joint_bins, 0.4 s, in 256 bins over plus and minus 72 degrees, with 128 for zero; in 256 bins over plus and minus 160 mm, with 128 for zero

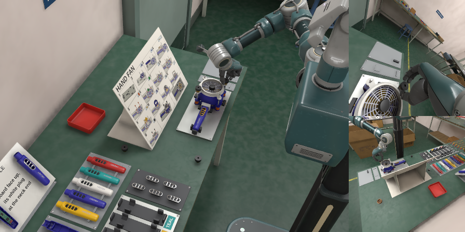R joints 81 72 -109 113 60 -102 155, 376 -407 858, -3 -3 -100, -34 -94 4, 27, tips 15 26 124, 24 68 125, 6 68 126, -10 41 60, -22 39 54. Torso joints 710. Base. Camera 184 906 1963, 21 -66 -72, -94 -35 5

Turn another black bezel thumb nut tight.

128 140 125 143 101 142 93 73 128 128 128 128 128 128 128 128 128 128 128 129 128 128 130 128 128 128 128
